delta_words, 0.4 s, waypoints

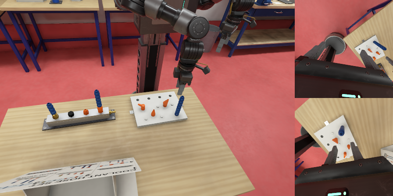R 193 512 563, 0 100 1, -1 1 -100, 42. L 431 391 791, 0 100 0, -60 0 -80, 110. Base. Camera 729, 6 72 69, 100 -8 0

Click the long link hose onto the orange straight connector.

R right 31 down 22 away 2 tipaway 0 L right 0 B500500500
